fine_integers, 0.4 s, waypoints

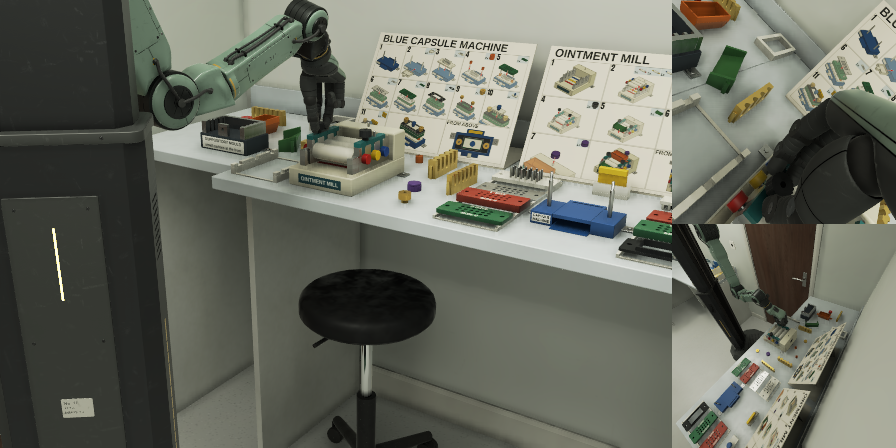R 491 -397 124, 0 1 -100, 92 -38 0, 19, tips 19 37 149, 31 75 150, 8 76 150, -14 48 80. Base. Camera -1243 -310 533, 93 -7 -35, -7 -100 -1
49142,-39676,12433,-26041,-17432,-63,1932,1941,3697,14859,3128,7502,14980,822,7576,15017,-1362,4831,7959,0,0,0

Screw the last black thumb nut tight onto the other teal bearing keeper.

49182,-39677,12397,-29668,-10276,-31,0,2348,7343,13304,2821,5763,14353,735,5630,14188,-1362,4837,7339,-8,0,0
